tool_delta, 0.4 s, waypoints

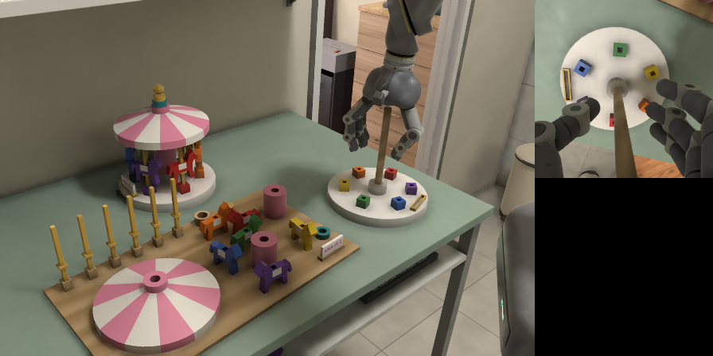R 247 485 993, -8 100 5, -84 -9 54, 55, tips 0 -41 176, 30 46 178, 0 37 178, -30 46 178. Base. Camera 635, 0 50 87, 100 -1 0

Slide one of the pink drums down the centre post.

R615519476508504551508t500497500i500497500m500504500r500497500
